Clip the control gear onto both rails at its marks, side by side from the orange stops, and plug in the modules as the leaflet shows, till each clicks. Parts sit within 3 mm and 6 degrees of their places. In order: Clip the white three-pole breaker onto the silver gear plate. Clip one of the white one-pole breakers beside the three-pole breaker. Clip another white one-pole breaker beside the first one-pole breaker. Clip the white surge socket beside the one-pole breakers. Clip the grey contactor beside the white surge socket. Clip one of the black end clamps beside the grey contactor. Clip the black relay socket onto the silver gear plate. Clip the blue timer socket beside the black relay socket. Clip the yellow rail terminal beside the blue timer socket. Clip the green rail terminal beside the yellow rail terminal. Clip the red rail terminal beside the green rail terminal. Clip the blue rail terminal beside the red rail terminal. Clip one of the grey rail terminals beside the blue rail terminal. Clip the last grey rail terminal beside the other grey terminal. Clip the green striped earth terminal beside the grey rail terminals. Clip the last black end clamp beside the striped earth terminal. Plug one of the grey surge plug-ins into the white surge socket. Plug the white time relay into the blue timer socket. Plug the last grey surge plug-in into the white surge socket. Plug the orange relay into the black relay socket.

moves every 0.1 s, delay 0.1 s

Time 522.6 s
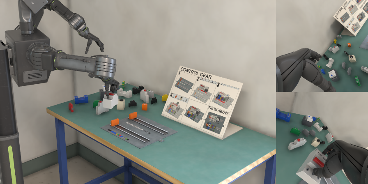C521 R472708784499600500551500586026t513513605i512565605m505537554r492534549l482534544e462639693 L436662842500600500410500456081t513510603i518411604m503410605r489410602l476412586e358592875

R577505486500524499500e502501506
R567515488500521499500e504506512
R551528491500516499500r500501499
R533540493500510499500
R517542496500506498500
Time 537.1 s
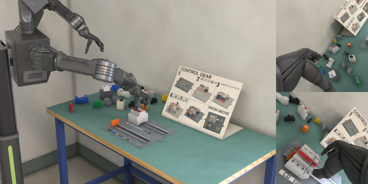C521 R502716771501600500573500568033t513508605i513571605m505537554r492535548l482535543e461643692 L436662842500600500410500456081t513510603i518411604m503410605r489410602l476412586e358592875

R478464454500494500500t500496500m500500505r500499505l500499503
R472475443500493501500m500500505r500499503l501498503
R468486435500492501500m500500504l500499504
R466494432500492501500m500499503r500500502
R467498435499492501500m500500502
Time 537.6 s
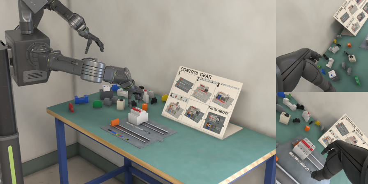C521 R493708750501600500567499574037t513505604i513573605m505537561r492534552l482533548e447638669 L436662841500600500410500456081t513510603i518411604m503410605r489410602l476412586e358592875

R471500442499493501500l500500501
R477500456500495501500m500500501r500500502l501500501
R484500469500496501500
R490500482
R495500492r500500501
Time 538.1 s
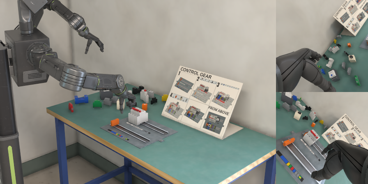C521 R484708733501600500561500579037t513505604i513573605m505536562r492534555l482533550e432640655 L436662841500600500410500456081t513510603i518411604m503410605r489410602l476412586e358592875

hold
hold
hold
hold
B501494501
B504483503
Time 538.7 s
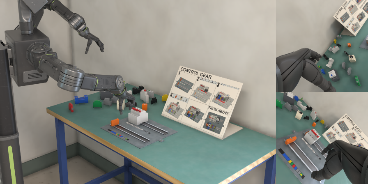C521 R484708732500600500561500579037t513505604i513573605m505536562r492534555l483533550e432640654 L436662841500600500410500456081t513510603i518411604m503410605r489410602l476412586e358592874

B507471506
B510461508
B512452510
B514446511
B515442511
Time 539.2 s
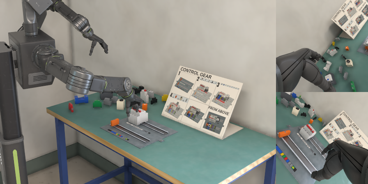C521 R497708721500600500559500581037t513505604i513573605m505536562r492534555l483533550e449640640 L447662829500600500412500453081t513510603i518411604m503410605r489410602l476412586e369592858

B515441512
B515442512
B513447511
B511454509
B509463507
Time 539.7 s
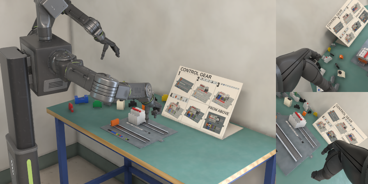C521 R519708704500600500556500583037t513505604i513573605m505536562r492534555l483533550e473640622 L464662809499600500414500450081t513510603i518411604m503410605r489410602l476412586e384592836

B507473505
B504485503
B505496501
B514503500
B526506500
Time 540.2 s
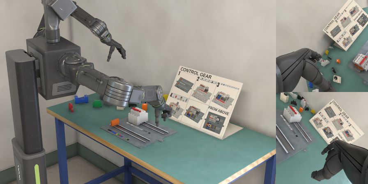C521 R526707700500600500554500584037t513505604i513573605m505536562r492534555l483533550e481640619 L470662805500600500414500449081t513510603i518411604m503410605r489410602l476412586e390593833

B535507500
B536507500
B528506500
B514503500
hold
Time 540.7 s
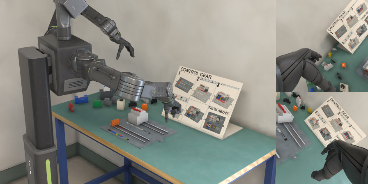C521 R540709712499600499554501584037t513505604i513573605m505536562r492534555l483533550e492640629 L484664817499600499414499449081t513510603i518411604m503410605r489410602l476412586e401592842

hold
hold
hold
hold
hold
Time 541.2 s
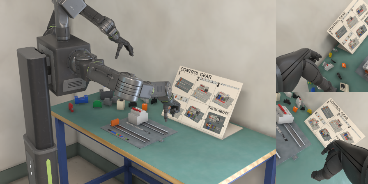C521 R538708710500600500554500584037t513505604i513573605m505536562r492534555l483533550e492640629 L482662815500600500414500449081t513510603i518411604m503410605r489410602l476412586e401592842

hold
hold
hold
hold
hold
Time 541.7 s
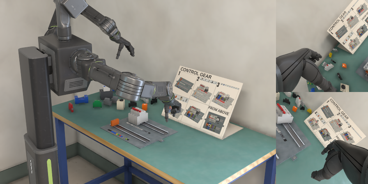C521 R538708710500600500554500584037t513505604i513573605m505536562r492534555l483533550e492640629 L482662815500600500414500449081t513510603i518411604m503410605r489410602l476412586e401592842

hold
Li499500500m500504500r500501500
Li498500500m500524497r500515501l500505502
Li496500500m501545480r500540492l503528506
Li496500500m501544466r502552467l506550491
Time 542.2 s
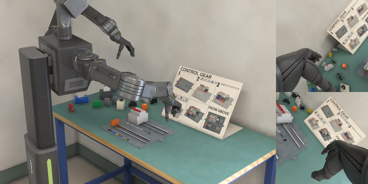C521 R538708710500600500554500584037t513505604i513573605m505536562r492534555l483533550e492640629 L482662815500600500414500449079t513510603i516411604m503427604r489420603l477416588e401592842

Lm501526463r502537454l506547467
Ll502526462
Ll501504474
Lm500501497l500499492
L498499500t500498501i500502501r500500498l500499496
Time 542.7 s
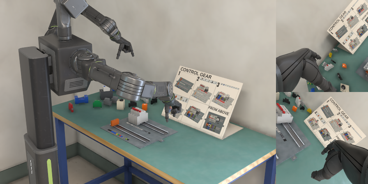C521 R538708710500600500554500584037t513505604i513573605m505536562r492534555l483533550e492640629 L482662815500600500414500449060t513511603i513412604m505463564r491466557l482468552e401592842

L498495500t500493501i500508501m500500499
L499490501500499500500t500489501i500512501e498503502
L502490506500494500500t500488501i500511500l501500500e502506504
L506496512500488500500i500504500
L512513522500479500500t500495499i500503500
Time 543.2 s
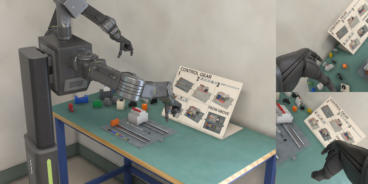C521 R538708710500600500554500584037t513505604i513573605m505536562r492534555l483533550e492640629 L482660816500600500416500446041t513498606i513425605m505463562r491466555l482467550e401593843

L517530530500471500500t500501499i500501500
L522547537500464500500t500495500i500514499m500500499l500500499
L524558541501460499500t500501500i500501500m501500500l500500499
L525564543501458499500t500499499m500500501l501500500e560529493
L525566544502457499500m500500501l500500501e560535491
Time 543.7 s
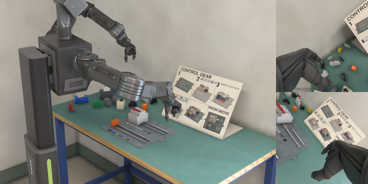C521 R538708710500600500554500584037t513505604i513573605m505536562r492534555l483533550e492640629 L491675829499600499447499416035t513495605i513432605m505463562r491466555l482467550e419600842

L524567544502457499500e560543488
L525567544502457499500e556551487
L524567543501457499500e554560484
L524567543501457499500e550567480
L522563539501461499500
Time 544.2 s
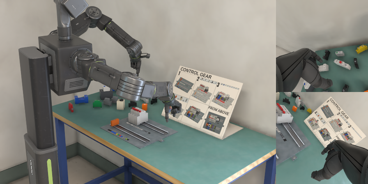C521 R538708710500600500554500584037t513505604i513573605m505536562r492534555l483533550e492640629 L501701847499600499503499400037t513495604i513428606m505463563r491466555l482467550e441620837

L519557533501467499500
L513545523501476499500
L507533515501485499500
L502519508501492498500
hold
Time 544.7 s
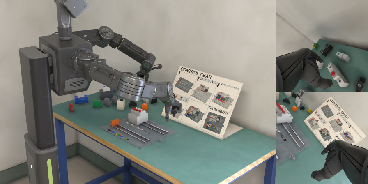C521 R538708710500600500554500584037t513505604i513573605m505536562r492534555l483533550e492640629 L508721858499600499541500409037t513495604i513428606m505463563r491466555l482467550e451642828

hold
hold
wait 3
L498499500
L497499500
hold
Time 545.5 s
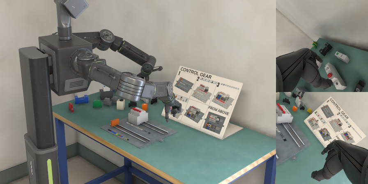C521 R538708710500600500554500584037t513505604i513573605m505536562r492534555l483533550e492640629 L508723858500600500542500409037t513495604i513428606m505463563r491466555l482467550e451642828

hold
hold
L499503500
L499507500
L500514500
L500518500
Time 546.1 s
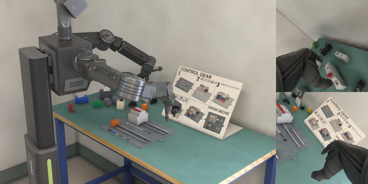C521 R538708710500600500554500584037t513505604i513573605m505536562r492534555l483533550e492640629 L508725858500600500542500409037t513495604i513428606m505463563r491466555l482467550e452644828

L500518500
L500515500501500500500
L499509500
hold
L498501500500500500500
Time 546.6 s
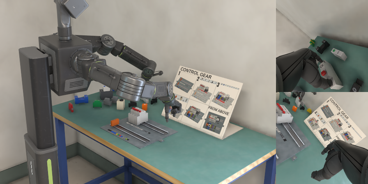C521 R538708710500600500554500584037t513505604i513573605m505536562r492534555l483533550e492640629 L509730858500600500543500409037t513495604i513428606m505463563r491466555l482467550e453649825

hold
hold
hold
L498500500t500493500i500505500
Lt500487500i500511500
Li500511500
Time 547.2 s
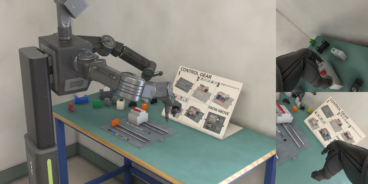C521 R538708710500600500554500584037t513505604i513573605m505536562r492534555l483533550e492640629 L509730858500600500543500410029t513489604i513433606m505463563r491466555l482467550e453650825

L498498500t500496500i500503500m500500499l501500499
L498492500t501489498i501510498m500500497r500500498l501500498
L498483500t501481496i502518496
L499468498500501500500t501480496i502519496m500500497r500500498l501500498
L498453493500503500500t501478495i502522495m500500497r500500498l501500498
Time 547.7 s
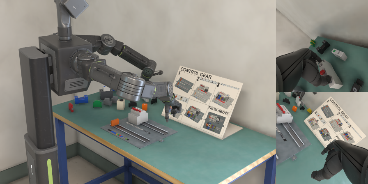C521 R538708710500600500554500584037t513505604i513573605m505536562r492534555l483533550e492640629 L509726858500600500542500409025t513486604i513434605m505463560r491466553l482467548e452646827

L498441483500507500500r500500498
L498436470500512500500m500500497r500500498l500500498e490441510
L498439455500518500500r500500498l500500498e493435500
L497447442499524501500e494438493
L497461431499528501500m500500498r500500498l500500498e496449488
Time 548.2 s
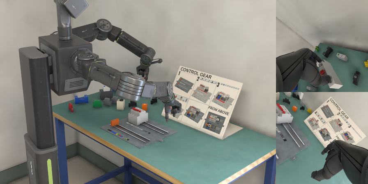C521 R538708710500600500554500584037t513505604i513573605m505536562r492534555l483533550e492640629 L509704846501600501525501403025t512486604i513434605m505463556r492466550l482467546e448623830

L497473424499531501500e500462485
L497485419499533501500e504473482
L498493416499535501500m500499498r500499498l500499499e509481479
L498497414499536501500e512486476
L498499413499536500500e515490473
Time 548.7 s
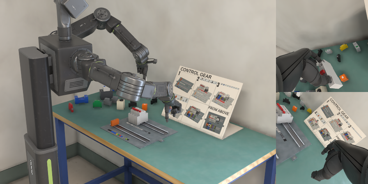C521 R538708710500600500554500584037t513505604i513573605m505536562r492534555l483533550e492640629 L509697810500600501475501403025t512486604i513434605m505462553r492466548l482466543e450611823

L497500412499536500500e516493470
L497502413499536500500e517496468
L497508418499534501500e519509472
L498518426499531501500e520528482
L498535442499524500500e520552494
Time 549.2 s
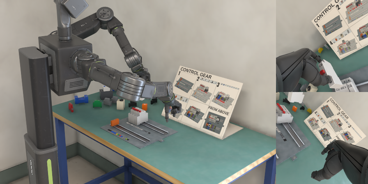C521 R538708710500600500554500584037t513505604i513573605m505536562r492534555l483533550e492640629 L508700778499600501434500425025t512486604i513434605m505462553r492466548l482466543e457611812

L498551459499517500500e517570502
L498561476499510499500e512581505
L498563488e505576505
L498552495e501560502
L497538499e500538499
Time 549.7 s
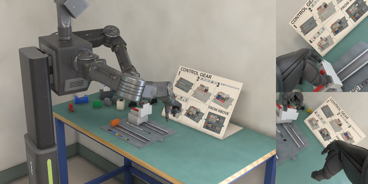C521 R538708710500600500554500584037t513505604i513573605m505536562r492534555l483533550e492640629 L509720770500600500426500433025t512486604i513434605m505462553r492466548l482466543e461638812

L497521500
L498510500
hold
hold
hold
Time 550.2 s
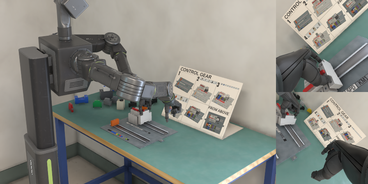C521 R538708710500600500554500584037t513505604i513573605m505536562r492534555l483533550e492640629 L508726770500600500426500433025t512486604i513434605m505462553r492466548l482466543e461643812

hold
L495501504501500501500
L492503506501499501500
L492505506501499501500
L495507504501499501500
L497508502
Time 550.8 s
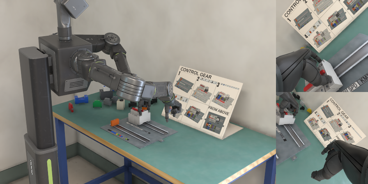C521 R538708710500600500554500584037t513505604i513573605m505536562r492534555l483533550e492640629 L507728771499600501426500432025t513486604i513434605m505462553r492466548l482466543e461644813

L498510501
L498512501
L498513501e498513500
L498512501e498514500
L498510501
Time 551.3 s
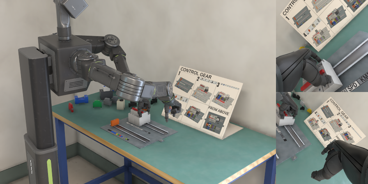C521 R538708710500600500555500584037t513505604i513573605m505536562r492534555l483533550e492640629 L507730771499600502426501432025t512486604i512434605m505462553r492466548l482466543e461647813

L499504501
L499497501
L499496501
hold
hold
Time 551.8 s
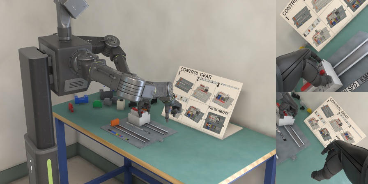C521 R538708710500600500554500584037t513505604i513573605m505536562r492534555l483533550e492640629 L507729771498600502426500432025t513486604i513435605m505462553r492466548l482466543e460647813

L498498500
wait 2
Lt501488499i501511499r500499500
L498496500t501500500i500501500r500500499
L498492501t500501500i500499500r500501500e501491500
L498485504500501500500t500502500i500499500r500501500e501481502
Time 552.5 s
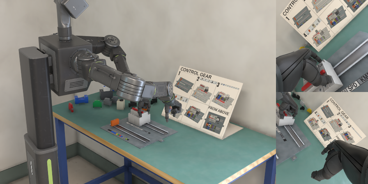C521 R538708710500600500554500584037t513505604i513573605m505536562r492534555l483533550e492640629 L507729771498600502426500432028t513488604i513433605m505462553r492466547l482466543e460646813

L496474511500504500500t500502500i500499500e498467509
L493463521500508500500t500502500i500498500e490460521
L489456535500512500500t500506500i500495500m500501504r500500502l500500502e478453537
L486454548500516500500m500500505r500499504l500501503e465454549
L483459558499520500500m500500505r500500504e451462558
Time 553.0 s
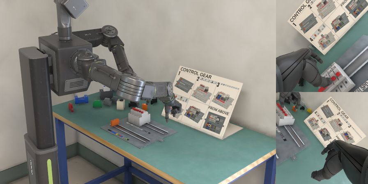C521 R538708710500600500554500584037t513505604i513573605m505536562r492534555l483533550e492640629 L504713783499600502418500443036t513494604i512428605m505463557r492466550l482467546e455631823

L481468563499522500500t500501500m500500505l501501504
L479480566499524500500m500501504r500500502e433485559
L479489568500524500500m500501503r500500502l500499502e428498555
L479495570500525500500m500500502l500500501e421512551
L479498571500525500500r500500502l500500501e419519543
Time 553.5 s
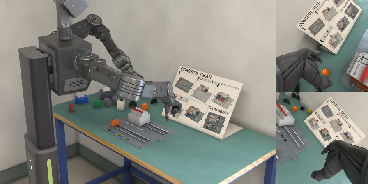C521 R538708710500600500554500584037t513505604i513573605m505536562r492534555l483533550e492640629 L497706807499600501405500470036t513494604i512427605m505464562r492466553l482467549e429625847

L478500572500525500500e422521533
L478500572500525500500r500500502e430519523
L479500572499525500500e440517515
L479500572499525499500e450512509
L480501571500525499500
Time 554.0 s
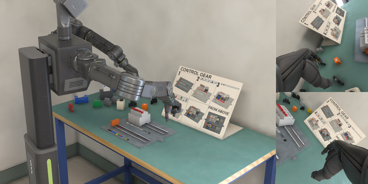C521 R538708710500600500554500584037t513505604i513573605m505536562r492534555l483533550e492640629 L488707838498600500400498508037t513494604i512427605m505463562r492466556l482467550e401632857

L481503571500525498500
L482510569500525498500
L482519567500524499500
L482532563500523499500
L483542559500522499500
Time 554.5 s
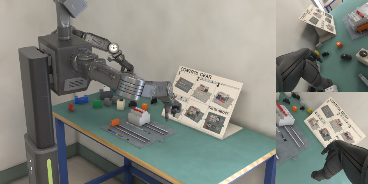C521 R538708710500600500554500584037t513505604i513573605m505536562r492534555l483533550e492640629 L482712863499600500407499537037t513494604i512427605m505463562r492466556l482467550e395641857

L485547549500519499500
L488547539500515499500
L491539524500510499500
L495529513
L497517505
